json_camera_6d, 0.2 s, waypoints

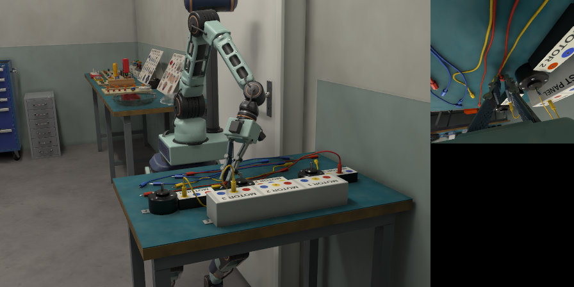R 39 99 1439, -32 92 -21, 78 13 -61, 11. Base. Camera 1333, -2 -96 -26
{"arm": {"position": [0.039, 0.099, 1.439], "rotation": [0.533, 0.359, 0.766, 0.785, 0.128, -0.606], "gripper": 0.011}, "base": [0.000, 0.000, 0.000]}

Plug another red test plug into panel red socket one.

{"arm": {"position": [0.044, 0.079, 1.432], "rotation": [0.619, 0.333, 0.711, 0.729, 0.092, -0.678], "gripper": 0.000}, "base": [0.000, 0.000, 0.000]}
